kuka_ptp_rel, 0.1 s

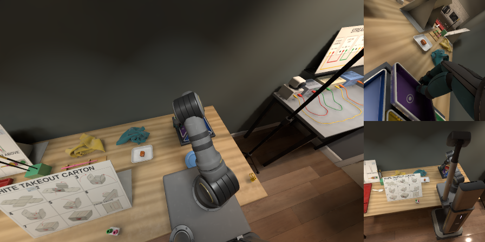R joints -17 46 -33 99 65 70 -141, 460 33 74, 0 -2 -100, -2 100 -2, 0, tips 13 32 104, 18 41 105, 4 42 105. Torso joints 583. Base. Camera 12 139 748, 59 -17 -79, -27 -96 0

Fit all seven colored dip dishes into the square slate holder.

PTP_REL {A1 -0.17, A2 1.19, A3 -0.24, A4 -0.21, A5 1.42, A6 0.24, A7 -1.03}
